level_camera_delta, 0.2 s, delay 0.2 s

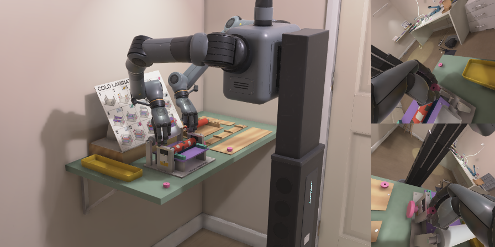R 20 679 2025, 0 100 0, 39 0 -92, 16, tips 18 31 122, 25 63 124, 6 62 123, -13 42 57. L -107 677 1856, 0 100 0, -39 0 92, 16, tips 16 -30 123, 25 -64 125, 6 -62 123, -14 -42 57. Base. Camera 799, 0 31 95, 100 0 0

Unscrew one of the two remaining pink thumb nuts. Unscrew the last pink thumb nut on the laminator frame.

R499499497500397499485t505539481i498478492m500482492r500500500 L500501497500397500485t504475491i499515495m500509496r500500500 B500500500
